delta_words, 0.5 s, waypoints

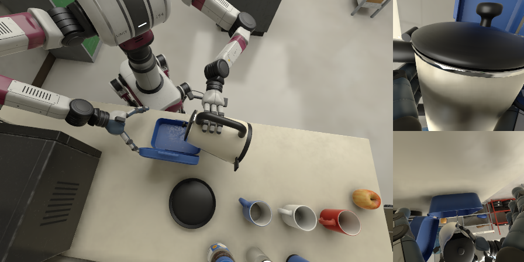R -209 706 264, 71 70 2, 4 -6 100, 126, tips 0 -90 135, 23 89 137, 0 89 137, -23 89 137. L 59 582 214, -14 17 -98, -8 98 18, 126, tips 0 88 137, 23 -55 147, 0 -57 147, -23 -59 146. Camera 1633, 3 94 35, 100 -3 0

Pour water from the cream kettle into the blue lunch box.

R up 1 away 1 tipaway 0t500499500i500500500m500500500r500500500 L left 5 up 8 away 2 tipnear 1 tipright 4 close 14t500454515i500526498m500528498r500529499
